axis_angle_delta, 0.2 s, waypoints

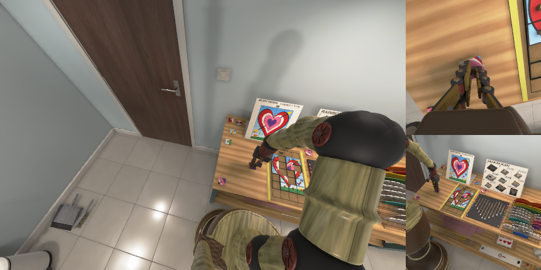R 475 30 67, -1 1 -100, -13 -99 -1, 8. Base. Camera 43 218 905, 52 20 -83, 36 -93 0

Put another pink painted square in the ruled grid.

position: 2.6 -5.1 -0.1; rotation: -0.45 -0.10 -0.89 1.1; gripper: 0.0
base: 0.0 0.0 0.0
